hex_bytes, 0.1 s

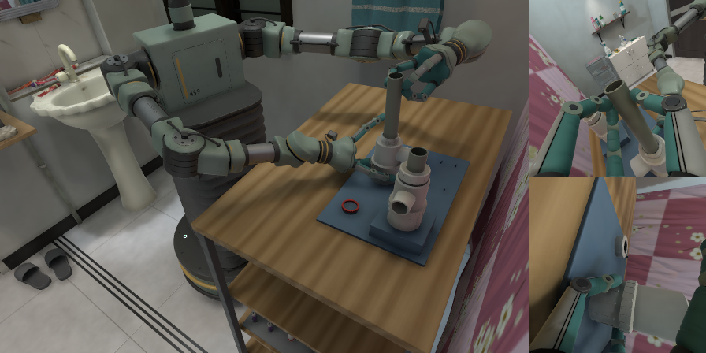R 254 557 728, 95 30 10, 31 -80 -52, 111, tips 0 -3 142, 96 55 128, -67 38 147. L 259 327 677, -82 13 -55, -56 -6 83, 22, tips 0 28 146, 7 -13 141, -6 -13 141. Base. Camera 1399, -7 63 78, 99 10 0

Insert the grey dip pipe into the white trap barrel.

8008008008008008005358008008008008008008008008007E97FC7DF7FC8257FCF43800800800800800800800800800800800800
